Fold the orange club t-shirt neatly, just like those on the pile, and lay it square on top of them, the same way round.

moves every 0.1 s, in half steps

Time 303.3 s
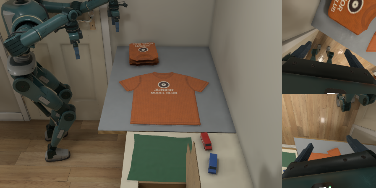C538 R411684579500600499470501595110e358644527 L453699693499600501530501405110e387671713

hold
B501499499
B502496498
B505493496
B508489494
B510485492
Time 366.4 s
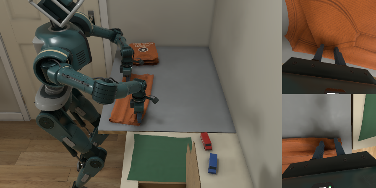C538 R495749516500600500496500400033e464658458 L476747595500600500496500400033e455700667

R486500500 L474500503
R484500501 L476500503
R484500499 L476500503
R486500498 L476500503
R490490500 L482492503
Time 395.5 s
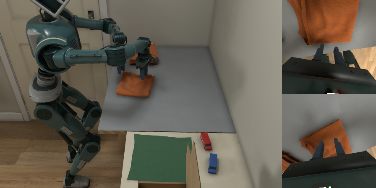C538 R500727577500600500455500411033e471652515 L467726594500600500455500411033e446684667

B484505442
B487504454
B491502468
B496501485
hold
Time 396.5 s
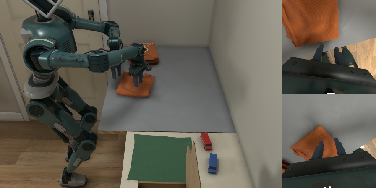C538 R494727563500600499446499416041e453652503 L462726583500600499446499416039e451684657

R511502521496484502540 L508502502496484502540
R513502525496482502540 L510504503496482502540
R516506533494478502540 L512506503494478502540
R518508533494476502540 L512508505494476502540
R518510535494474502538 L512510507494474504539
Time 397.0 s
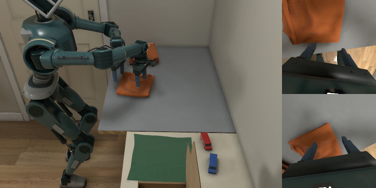C538 R498728571498600494463494407086e457653513 L465727584499600494463494407084e450686659

R518510533494478502500 L514512507494476504500
R516514531494480502500 L512514507494480502500
R517516527496484502500 L512516509496484502500
R515516525496488502500 L512518509496488502500
R513516523496490500500 L512518509496490502500
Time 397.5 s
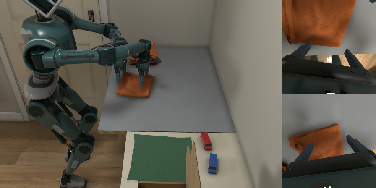C538 R501731578497599490477490403110e459657525 L468731586498599490478490403110e448690662

R511520523496494500500 L509520510496494502500
R511520521498496500500 L509520510
R511524519498498500500 L507524510498500500500
R509528514498500500500 L507528510498500500500
R507528512 L507530512
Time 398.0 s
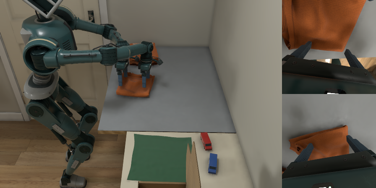C538 R504738583497599487481487403110e460662534 L470738589498599487481487403110e446693666

R505526510498500500500 L505526512498500500500
R504522506 L504522508
R504516506 L502516506
R504508508 L501508510
R503502516 L503502516
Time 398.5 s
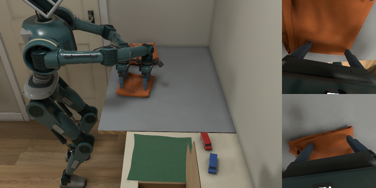C538 R505743585497599486481486403110e459666538 L471742592498599487481486403110e444695668

R503500520 L503500520
R503500518 L503502518
R503500518 L503502518
R503500518 L503500518
R503500520 L503500518
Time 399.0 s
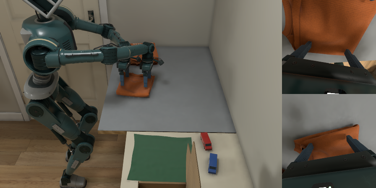C538 R506743590497599486481486403110e459667544 L472742597498599486481486403110e443695672

R503500518 L503500518
R503500518 L503500518
R503500518 L503500518
R503500520 L503500518
R503500520 L503500518
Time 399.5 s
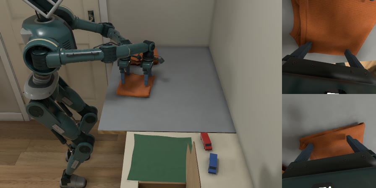C538 R507743595497599486481486403110e457668551 L473742602498599486481486403110e441695676

R503500520 L503500518
R503500518 L503500518
R505500518 L503500520
R505500518502500500500 L503502518e497490514
R503504514506500498500 L503504514506500500500
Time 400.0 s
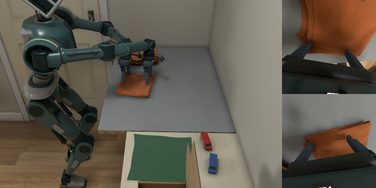C538 R508743600497599487481487403110e455671559 L474743607498599487481486403110e440694680

R502510508510500497500 L503508510512500499500
R502512504514500497500 L502510504514500497500
R500510502514500497500 L502512502514500497500
R500510502512500499500 L500510502512500497500
R500508500510500499500 L498508500510500499500
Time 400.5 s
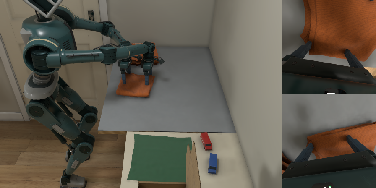C538 R508746601500600498480498402110e457671551 L474745608500600498480498402110e442693677

hold
hold
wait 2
L500502500
R500502500
L500504500
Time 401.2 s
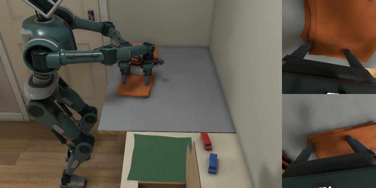C538 R508746601500600500480500402110e457671549 L474746608500600500481500402110e442693676

R500504500
L500502500
L500502500
R500502500
L500502500
